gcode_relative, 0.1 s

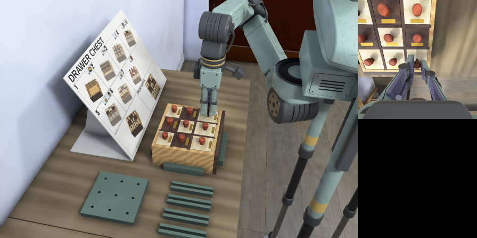R 455 35 111, 0 0 -100, 0 -100 0, 15. Base. Camera 383 802 720, 16 -74 -65, -98 -21 0

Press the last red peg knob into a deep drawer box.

G91 G1 X0.5 Y0.1 Z-3.2 A0.0 B0.0 C0.0 S7.6
